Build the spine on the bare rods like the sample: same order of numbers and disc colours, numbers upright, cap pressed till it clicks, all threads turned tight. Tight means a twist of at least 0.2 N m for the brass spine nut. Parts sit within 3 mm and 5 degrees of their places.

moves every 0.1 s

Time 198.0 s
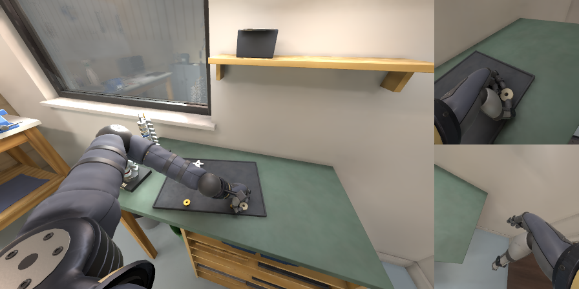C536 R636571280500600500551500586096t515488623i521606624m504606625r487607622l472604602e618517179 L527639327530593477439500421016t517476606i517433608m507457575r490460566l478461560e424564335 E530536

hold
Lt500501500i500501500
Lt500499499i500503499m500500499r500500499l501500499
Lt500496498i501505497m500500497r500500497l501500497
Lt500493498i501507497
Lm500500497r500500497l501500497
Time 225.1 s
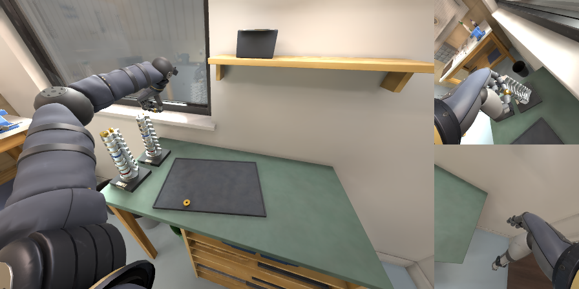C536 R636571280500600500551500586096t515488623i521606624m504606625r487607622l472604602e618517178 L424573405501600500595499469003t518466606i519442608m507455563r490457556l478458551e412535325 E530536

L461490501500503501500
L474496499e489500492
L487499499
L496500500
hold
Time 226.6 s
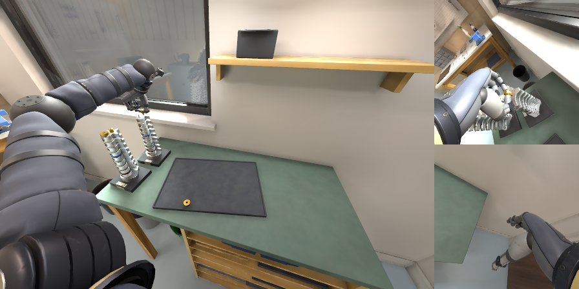C536 R636572280500600500551500586096t515488623i521606624m504606625r487607622l472604602e618517178 L411575405500600503594501465003t518467606i519442608m507455563r490457556l478458551e404538320 E530536

L500508500
L500505500
hold
hold
hold
hold
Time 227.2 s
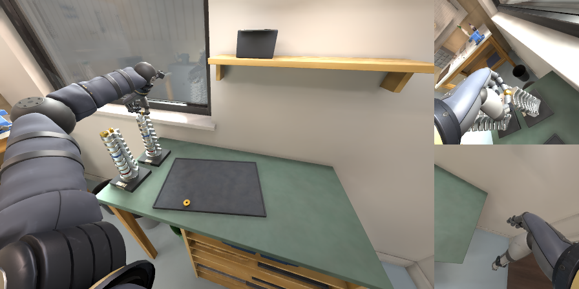C536 R636572280500600500551500586096t515488623i521606624m504606625r487607622l472604602e618517178 L411577405500600503594501465003t518467606i519442608m507455563r490457556l478458551e404539320 E530536

Lt500498499i500503498
Lt501500500i500501500
Lt500502500i500499500
Lt500503500i500497500
Lt500504500i500496499
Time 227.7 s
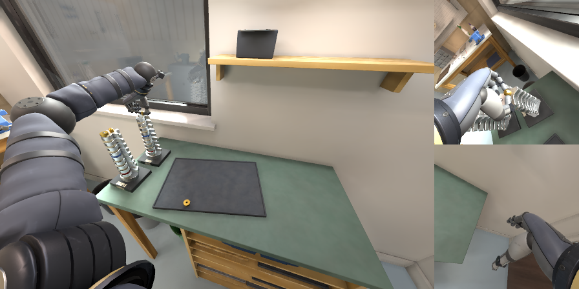C536 R636572280500600500551500586096t515488623i521606624m504606625r487607622l472604602e618517178 L411577405500600503594501465007t519469606i518439608m507455563r490457556l478458551e404539320 E530536

Lt499505500i499494500m500501503r500501502l500501501
Lt499503500m500501507r500503503l501503503
Lt499501500m500502507r500502506l500501504
L500497500499500500500m499500506r500501504l500501503
L500492500m499500504l501501505
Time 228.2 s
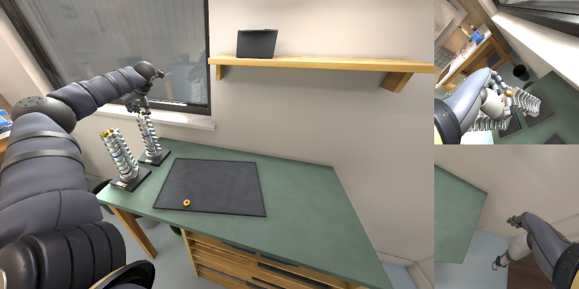C536 R636572280500600500551500586096t515488623i521606624m504606625r487607622l472604602e618517178 L411576405500600502594501465012t518473606i517434608m506457572r490460562l478460555e404539321 E530536

L500489500498500500500m500500503r500500502
L500488501m500500502r500500502l501500504
L500491501499500500500r500500502l500500502
Lr500500502
Lr500500502
Lt500496500i501504500
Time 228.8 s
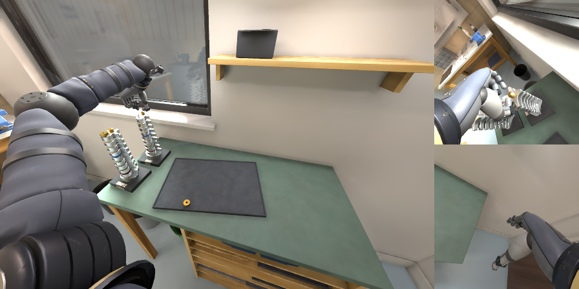C536 R636572280500600500551500586096t515488623i521606624m504606625r487607622l472604602e618517178 L411572405500600500594500465012t518473606i517434608m506457574r490460565l479461560e406537321 E530536

Lt500495500i501505500r500500501
Li501505500
Li500505500
Lt500498500i500505500
Lt500498500i500505500
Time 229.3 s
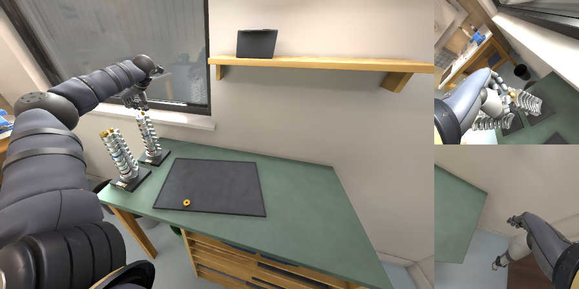C536 R636572280500600500551500586096t515488623i521606624m504606625r487607622l472604602e618517178 L411572405500600500594500465004t518467606i518441608m506457574r490460566l479461560e406537321 E530536

Lt500497500i501505500
Lt500497500i501505500
Lt500497500i501505500
Lt500497500
Lt500497500
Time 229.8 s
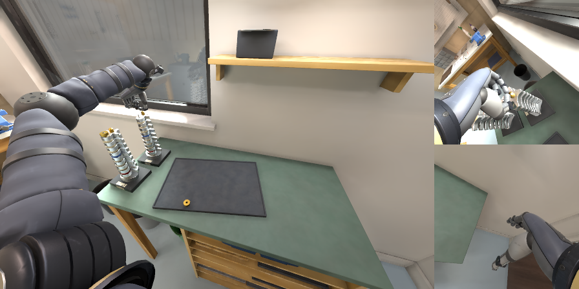C536 R636572280500600500551500586096t515488623i521606624m504606625r487607622l472604602e618517178 L411572405500600500594500465000t518463607i520448608m506457574r490460566l479461560e406537321 E530536

L500504500t500496500
L500509500t500495499
L500511500t500499498i500502498
L499513500t501496497i501505497m500500498r500500498l500500499
L499516501t502489494i502511494m500500497r500500497l501500497
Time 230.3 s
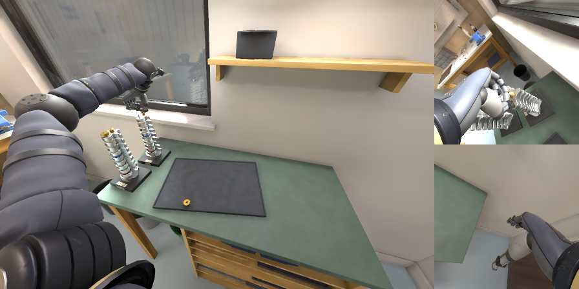C536 R636572280500600500551500586096t515488623i521606624m504606625r487607622l472604602e618517179 L411574406500600501594501465000t518460605i520449606m506457574r490460565l478461559e405538322 E530536

L499518501t503484491i503516491m500500497r500500497
L499518500m500500497r500500497l501499497
L499516500i503515492l500500498
L499508500t502491496i502509496m500500499r500500499l501500500
L499499500t500502502i499495501m500500502r500500502l500500502
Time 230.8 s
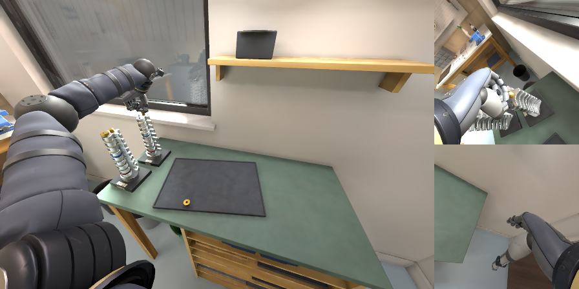C536 R636572280500600500551500586096t515488623i521606624m504606625r487607622l472604602e618517179 L411574406500600502594500465000t517460604i520449605m506456569r490460561l479461556e405538322 E530536

L500489500t500509500i498486502m500501504r500500504l500500502
L500479500t500512502i498485502r500499503l500500502
L500476499t500510502m500500502r500500502l500500502
L501480499m500499501
L500489500m500499501r500500501l500500501
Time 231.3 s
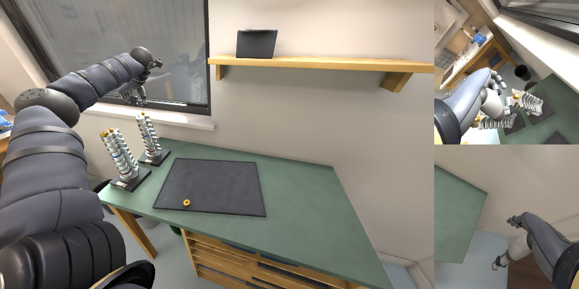C536 R636571280500600500551500586096t515488623i521606624m504606625r487607622l472604602e618517179 L411565406500600500594500465011t517472607i518434608m506457574r490460565l479461559e408535322 E530536

L499496501
hold
hold
hold
hold
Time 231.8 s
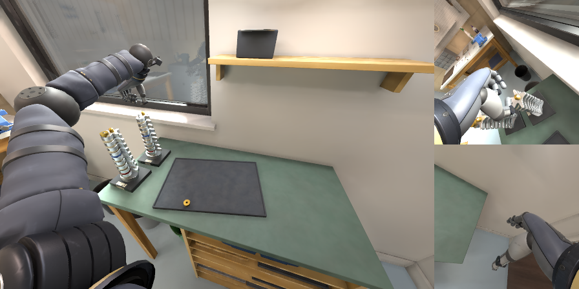C536 R636572280500600500551500586096t515488623i521606624m504606625r487607622l472604602e618517178 L411564405500600500594500465012t517472607i517434608m506456574r490460566l479461559e408534322 E530536

hold
hold
Lt500501501i500499502m500500501
Lt501507508i499491511m499499511r499500503l500501501
Lt501519516i500477517m498491532r499499525l501502514
Lt500531515i502469513m498462546r497473550l499490538
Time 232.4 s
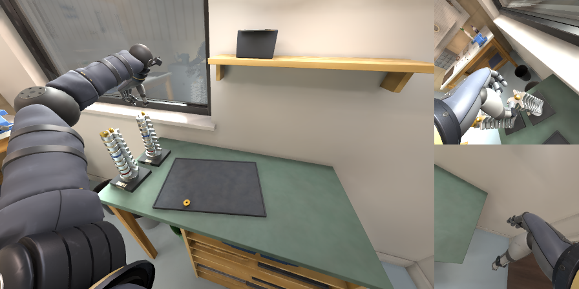C536 R636572280500600500551500586096t515488623i521606624m504606625r487607622l472604602e618517178 L411564405500600500594500465037t519486620i517415624m505452599r490461584l480464570e408534322 E530536

Lt499528508i504476505m498441536r497441549l493458546
Lt498520500i504489500m500450516r499443526l492438527
Lt497509499i502494499r501468505l495451504
Lt498504499m500492499r501486498l499475493
Lm500497499r500491499l500490495
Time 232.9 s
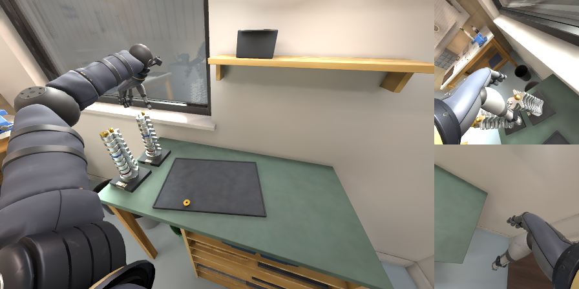C536 R636572280500600500551500586096t515488623i521606624m504606625r487607622l472604602e618517178 L411564405500600500594500465096t515512623i521396625m504395626r488398622l472399604e408534322 E530536

hold
Rr500497501
Ri501500500m501500500r500476499l501488505
Ri502500500m502500500r501442481l505457504
Ri502500500r502442455l507438480
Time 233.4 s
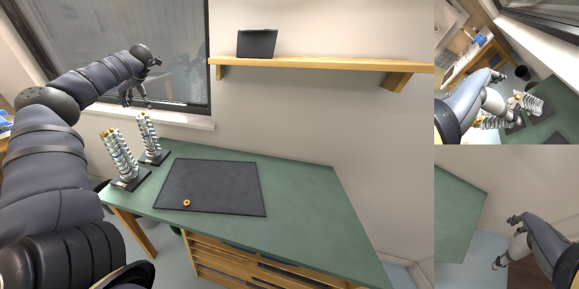C536 R636572280500600500551500586096t515488623i522605624m505606625r487574619l474585609e618517178 L411564405500600500594500465096t515512623i521396625m504393625r488393622l472396602e408534322 E530536

Rr503465451l505452456
Rl502481459
Rl500499478
Rl500501493
Rr500501496l501501496 B499500501
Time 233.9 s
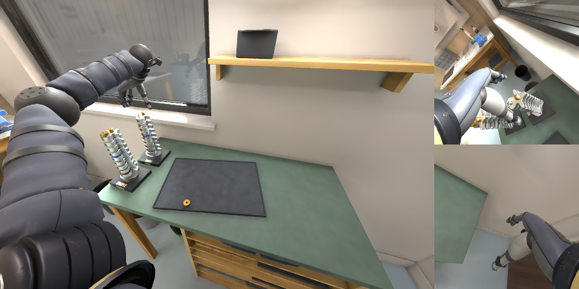C536 R636572280500600500551500586096t515488623i523606624m506606625r490539570l478538561e618517178 L411564405500600500594500465096t515512623i521396625m504393625r488393622l472396602e408534322 E530536

B496500506
Rr500500498 B490500515
Rr500500499 B483500524
R497498499 L497499497 B476499533
B470499541
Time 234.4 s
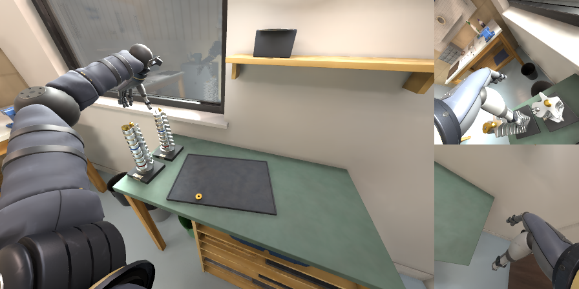C537 R636572280500600500551500586096t515488623i523606624m506606625r490540566l479539559e618517177 L410564405500600500594500465096t515512623i521396625m504393625r488393622l472396602e411534325 E530536

L497499498 B465498548
B460498554
L499499498 B455498561
R499499499 L499499498 B451497566
R499499499 L498499498 B447496573
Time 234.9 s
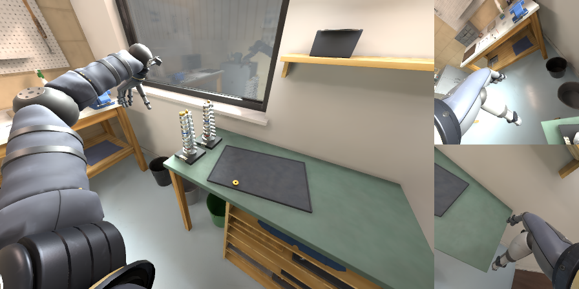C537 R636572280500600500551500586096t515488623i523606624m506606625r490540566l479539559e618517177 L410564405500600500594500465096t515512623i521396625m504393625r488393622l472396602e412534326 E530536

B445496576
B443496577
B442496579
L501498498500499500500 B441495581
B441495580
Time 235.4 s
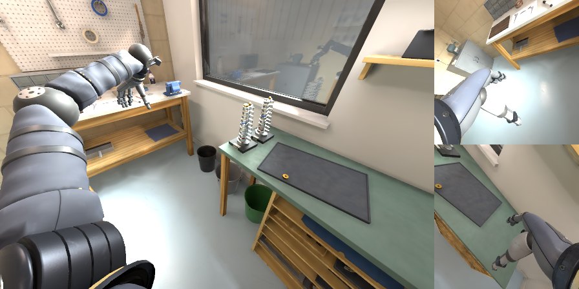C536 R636572280500600500551500586096t515488623i523606624m506606625r490540566l479539559e618517179 L410564405500600500594500466096t515512623i521396625m504393625r488393622l472396602e408534322 E530536

L500500499500500500500 B442496578
B444496575
B446496574
B449496569
B453497563
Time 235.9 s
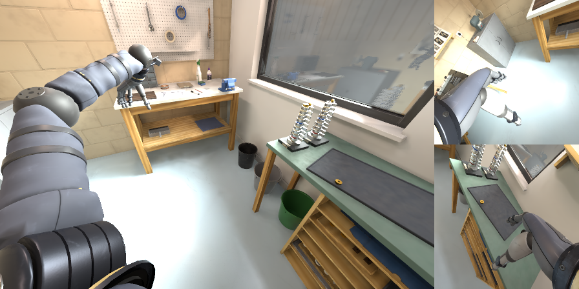C536 R636571280500600500551500586096t515488623i523606624m506606625r490540566l479539559e619517178 L410564405500600500594500466096t515512623i521396625m504393625r488393622l472396602e412535326 E530536

L502499500 B458497557
B463497550
R502501500 B468498543
L502500501 B474498533
L502500501 B480499526
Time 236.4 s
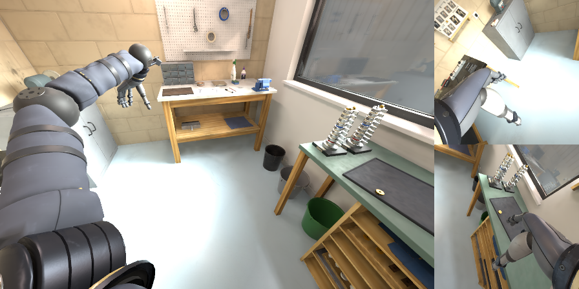C536 R636571280500600500551500586096t515488623i523606624m506606625r490540566l479539559e619517179 L410564405500600500594500466096t515512623i521396625m504393625r488393622l472396602e410534324 E530536

R502501500 B486499518
L504500502 B493499510
R502501500
hold
hold
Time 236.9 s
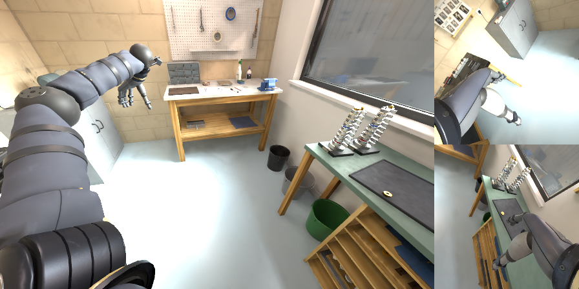C536 R636572280500600500551500586096t515488623i523606624m506606625r490540566l479539559e618517178 L411564405500600500594500466096t515512623i521396625m504393625r488393622l472396602e408534322 E530536

hold
L498500499
hold
hold
hold
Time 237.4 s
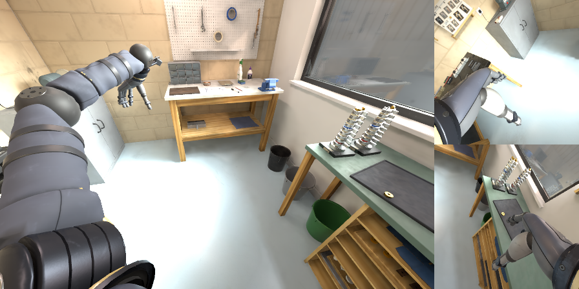C536 R636572280500600500551500586096t515488623i523606624m506606625r490540566l479539559e618517178 L411564405500600500594500466096t515512623i521396625m504393625r488393622l472396602e408534322 E530536

hold
hold
E493500
E471501
E440503
E406504
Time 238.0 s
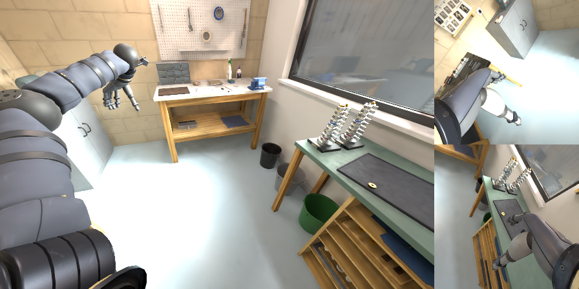C537 R630571294500600500541500591096t515488623i523606624m506606625r490540566l479539559e622517191 L393564395500600500597500476096t515512623i521396625m504393625r488393622l472396602e399534312 E525537

E380506
E364506
E362506
E373506
E397505
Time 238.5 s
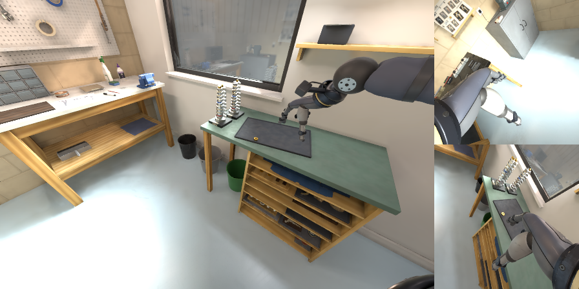C538 R556571361500600500474500597096t515488623i523606624m506606625r490540566l479539559e616516277 L309563289500600500590500543096t515512623i521396625m504393625r488393622l472396602e366533228 E485538

E432503
hold
hold
hold
hold
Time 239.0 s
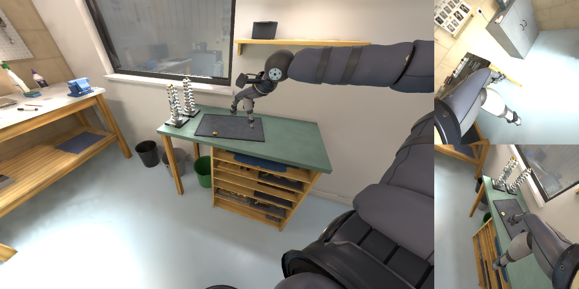C539 R523570370500600500452500588096t515488623i523606624m506606625r490540566l479539559e601516302 L299563242500600500578500563096t515512623i521396625m504393625r488393622l472396602e369533197 E472539

hold
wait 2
B502500500
B507500499
B515500498
B522500500
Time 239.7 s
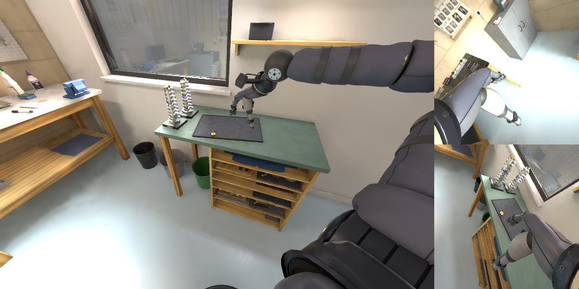C539 R523570370500600500452500588096t515488623i523606624m506606625r490540566l479539559e600516304 L299563242500600500578500563096t515512623i521396625m504393625r488393622l472396602e369533198 E471539

B529500504
B536501505
B542501503
B548501500
B553501498
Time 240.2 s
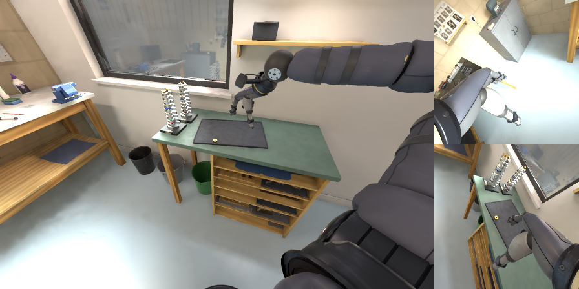C539 R523570370500600500452500588096t515488623i523606624m506606625r490540566l479539559e601516303 L299563242500600500578500563096t515512623i521396625m504393625r488393622l472396602e369533198 E471539

B558502496
B562502494
B565502490
B568501487
B570501486
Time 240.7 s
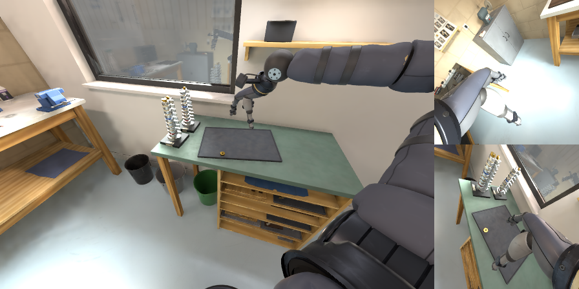C539 R523570370500600500452500588096t515488623i523606624m506606625r490540566l479539559e601516303 L299563242500600500578500563096t515512623i521396625m504393625r488393622l472396602e370533197 E471539

B571501485
B571501485
B571500483
B570500483
B569500484
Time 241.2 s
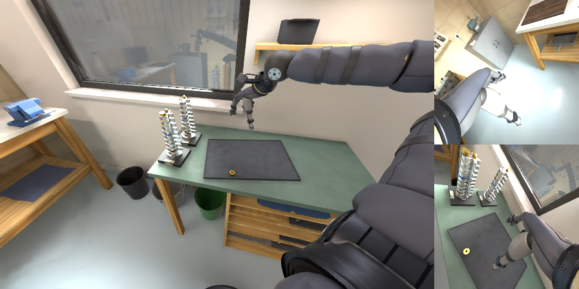C539 R523570370500600500452500588096t515488623i523606624m506606625r490540566l479539559e600516306 L299563242500600500578500563096t515512623i521396625m504393625r488393622l472396602e368533201 E471539

B566500486
B562500486
B558500487
B554500488
B548500489
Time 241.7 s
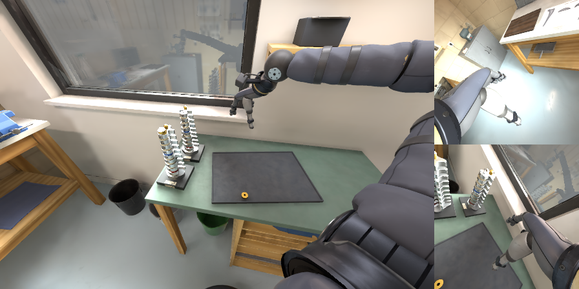C539 R523570370500600500452500588096t515488623i523606624m506606625r490540566l479539559e600516305 L299563242500600500578500563096t515512623i521396625m504393625r488393622l472396602e368533200 E471539

B542500491
B536500492
B530500493
B523501495
B515501497
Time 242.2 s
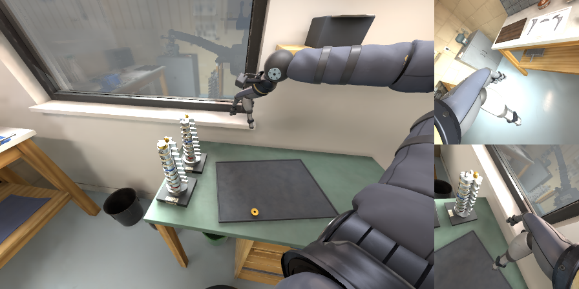C539 R523571370500600500452500588096t515488623i523606624m506606625r490540566l479539559e601516302 L299563242500600500578500563096t515512623i521396625m504393625r488393622l472396602e370533197 E471539

B508501498
hold
hold
hold
hold
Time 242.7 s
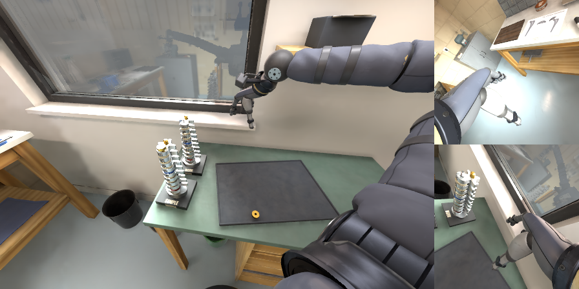C539 R523570370500600500452500588096t515488623i523606624m506606625r490540566l479539559e600516303 L299563242500600500578500563096t515512623i521396625m504393625r488393622l472396602e369533197 E471539

hold
hold
hold
hold
hold
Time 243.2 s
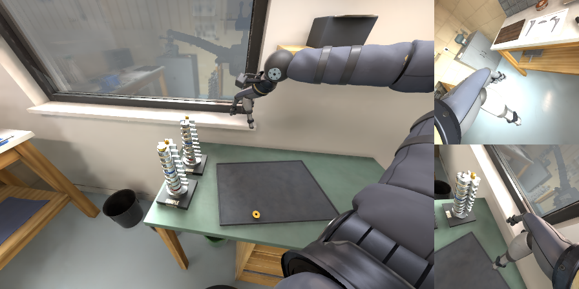C539 R523570370500600500452500588096t515488623i523606624m506606625r490540566l479539559e601516303 L299563242500600500578500563096t515512623i521396625m504393625r488393622l472396602e369533197 E471539

hold
Re497493497 B500500500
Re491480491
Re485472488
Re482470487
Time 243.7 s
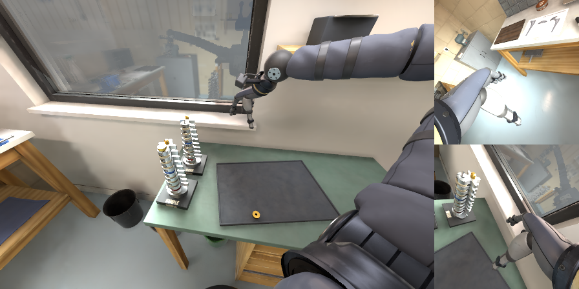C539 R523571370500600500452500588096t515488623i523606624m506606625r490540566l479539559e597509300 L299563242500600500578500563096t515512623i521396625m504393625r488393622l472396602e369533197 E471539

Re479471487
R500500500e478473487
Re478477489
hold
Re495495497
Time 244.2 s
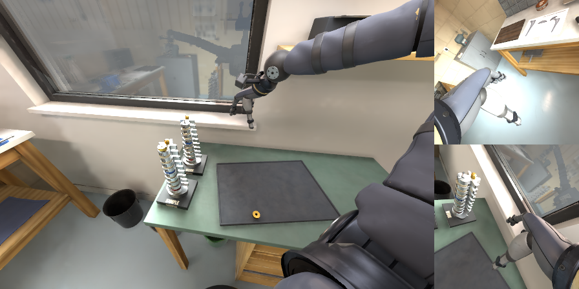C539 R523570370500600500452500588096t515488623i523606624m506606625r490540566l479539559e587496294 L299563242500600500578500563096t515512623i521396625m504393625r488393622l472396602e370533197 E471539

hold
hold
hold
R500499498500499500500t500505501i500492501m500495500
R501499496500497500500t500512501i500485501m500488500e511508501
R504505490500493500500t500512501i500486500m500488500e522517502
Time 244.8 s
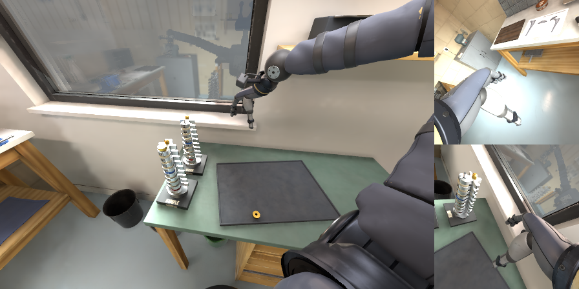C539 R523570369500600500450500587089t515494624i523596626m506600625r490540566l479539559e589497294 L299563242500600500578500563096t515512623i521396625m504393625r488393622l472396602e370533197 E471539

R507513484500489500500t500513500i501489500m500488500e527522500
R509521476500484500500t500512500i501488500m500488500
R510528469500479500500t500512500i500488500m500488500
R510535461500475500500t500512500i500488500m500488500
R511540456500472500500t500511500i500495500m501488500e540550492
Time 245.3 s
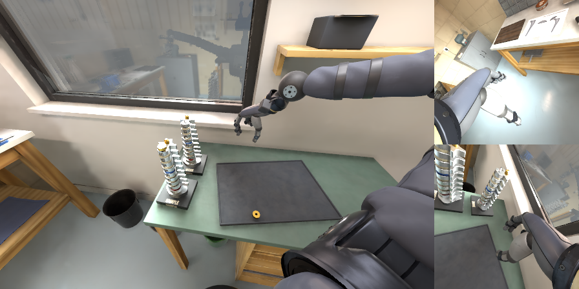C539 R527580357500600500428500569053t515512624i524578625m506582625r490540566l479539559e608515292 L299563242500600500578500563096t515512623i521396625m504393625r488393622l472396602e370533197 E471539

R511542454500471500500t500510500i500495500m501493500e532546490
R509543454500471500500t500502500i500496500m500495500e523537489
R507543454499471500500t500503500m500497500e515526491
R507543455499471499500t500504499i500497499m500496499r500500499e509517495
R507543457500472499500t500502500i500499500m500499500r500500499
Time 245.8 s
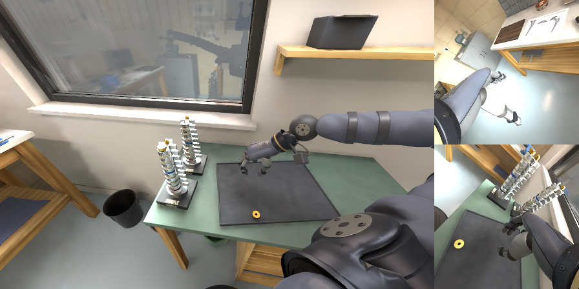C539 R532606330499600500401499517032t515523624i524570625m507571625r490540566l479539559e619533287 L299563242500600500578500563096t515512623i521396625m504393625r488393622l472396602e369533197 E471539

R508542459500473499500i500501500r500501500
R507537464500476499500r500500501
R505530470500480500500
R504522478499485500500
R503514486500490500500
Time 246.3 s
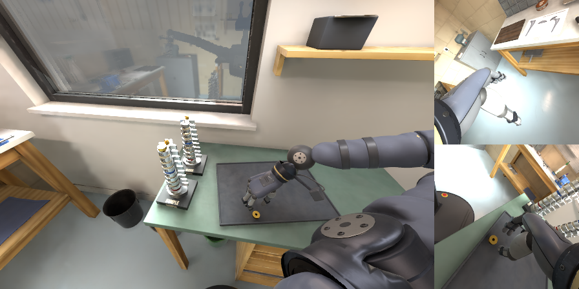C539 R535625312499600500403499476033t515523624i524571625m506571625r490540567l479539559e620539289 L299563242500600500578500563096t515512623i521396625m504393625r488393622l472396602e369533197 E471539

R502507493500495499500
Rr500500499
hold
hold
hold
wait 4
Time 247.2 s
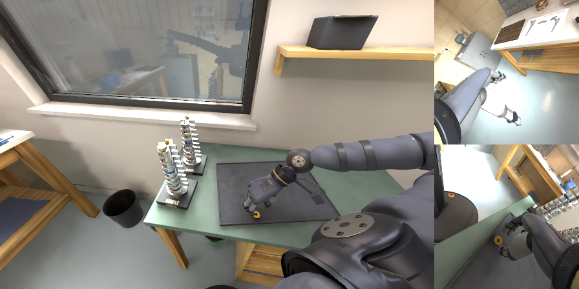C539 R536626310500600500404500472033t515523624i524571625m506571625r490540566l479539559e620540290 L299563242500600500578500563096t515512623i521396625m504393625r488393622l472396602e369533197 E471539

R499510501
R498520502
R499521502
R500516501t500505500i500497500m500496500
R500509500t500512500i500489500m500488500
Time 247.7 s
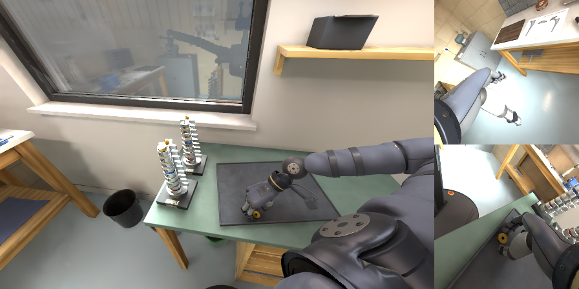C539 R535634310500600500404500472031t515524624i524570625m506570625r490540566l479539559e619546293 L299563242500600500578500563096t515512623i521396625m504393625r488393622l472396602e369533197 E471539

R500504499i500489500
Rt500503499i499500500m500499499
Rt501509496i499499498m500501498r500501498l500500499
R500502500500500501500t503516494i498495497m499498497r500500497l500500497
Ri499493498m499496498r500500497
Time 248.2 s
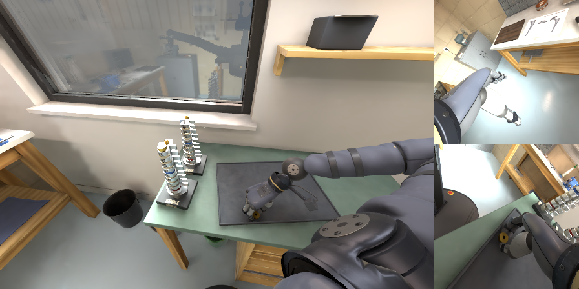C539 R535635310500600500404500472018t515531623i524567625m506562624r490540564l479539557e619546294 L299563242500600500578500563096t515512623i521396625m504393625r488393622l472396602e369533197 E471539

Ri499491498m500495498r500500497l501500497
Rt502513497i499490498m500496499r500500497
Rr500500497l501501498
Rr500500497l500500498
hold
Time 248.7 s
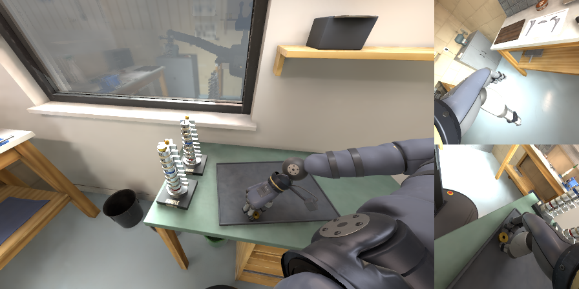C539 R535635311500600500404500472017t515531624i524567625m506561624r491540559l479540554e620546294 L299563242500600500578500563096t515512623i521396625m504393625r488393622l472396602e369533197 E471539

Rr499501498l500500498
R500499500
R500490500
R500479500t501510497i499491498m500498499r500501498l500501499
R500474503500499502500t501508498i499492498m500499500
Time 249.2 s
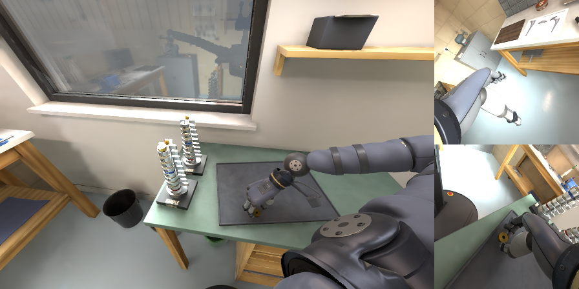C539 R535629311499600500404499472017t515531624i524567625m506561624r490541557l479541552e620543292 L299563242500600500578500563096t515512623i521396625m504393625r488393622l472396602e369533197 E471539

R499475505499497505500r500501499l500501499
R499481508498497510500r500502499l500501499
R500487509497497516500t501511497i498491498m500497499
R500489510496496520500t501513496i498490497
R499490510496496522500m500496498
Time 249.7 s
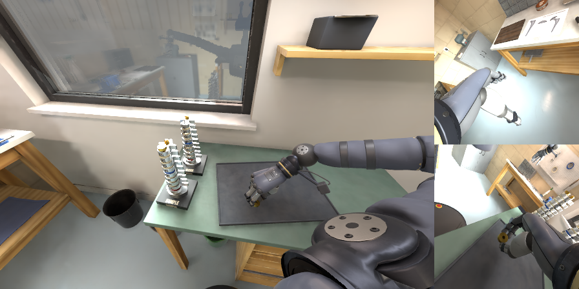C539 R533620315473596494410473466017t514531624i524566625m506561624r490543556l478542550e622542287 L299563242500600500578500563096t515512623i521396625m504393625r488393622l472396602e369533197 E471539

R494489513497497522500t502515496i498488497m500495498
R489488516498497519500t502512497i499490498m500496499
R484487518498497514500t502510498i499491498m500498500
R478486521499498509500
R468483526500498505500t502511497
